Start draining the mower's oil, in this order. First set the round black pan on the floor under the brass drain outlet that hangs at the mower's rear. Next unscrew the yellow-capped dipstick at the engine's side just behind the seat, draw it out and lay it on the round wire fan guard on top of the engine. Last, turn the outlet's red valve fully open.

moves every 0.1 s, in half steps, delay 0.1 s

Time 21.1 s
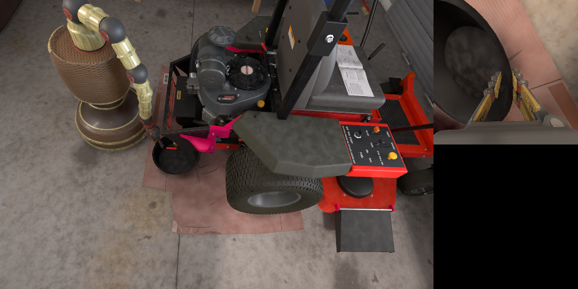C560 R436913488530593480421536551032e418744499

hold
hold
hold
hold
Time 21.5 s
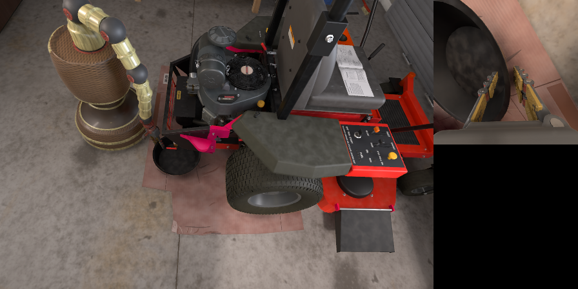C560 R436913488530593480421536551040e418745499

hold
R498494501
R498494501503500501500
R500494500
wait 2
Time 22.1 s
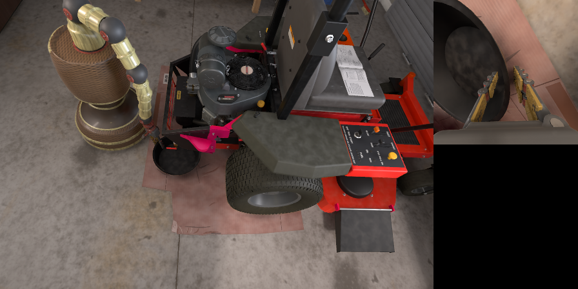C560 R436913488529594482421535551040e418744499

R497480503498500501525
R493458504
R491426505498498501500
R485402507499496503500
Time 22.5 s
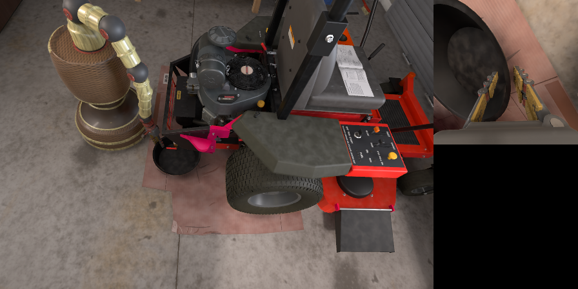C560 R435907489529594481421535551042e420736498

R487386504499494503500
R484384503499494503500
R487384500
R487386500499496503500
